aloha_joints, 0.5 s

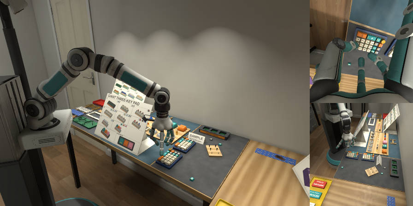R joints 22 41 79 0 59 -20, 644 -240 125, 0 0 -100, 100 -4 0, 34, tips 0 -25 146, 112 -37 130, 15 20 146, -15 20 146, -109 -35 133. Torso joints 667. Base. Camera 387 -1035 644, 25 91 -34, 96 -28 -2
[0.392, 0.722, 1.384, 0.004, 1.036, -0.354, 0.21, 0.000, -0.025, 0.146, 0.112, -0.037, 0.130, 0.015, 0.020, 0.146, -0.015, 0.020, 0.146, -0.109, -0.035, 0.133, 0.667, 0.000, 0.000, 0.000]

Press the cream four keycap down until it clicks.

[0.439, 0.665, 1.482, 0.004, 0.998, 0.171, 0.23, 0.000, -0.026, 0.147, 0.113, -0.037, 0.129, 0.015, 0.020, 0.146, -0.015, 0.020, 0.146, -0.113, -0.037, 0.129, 0.667, 0.000, 0.000, 0.000]
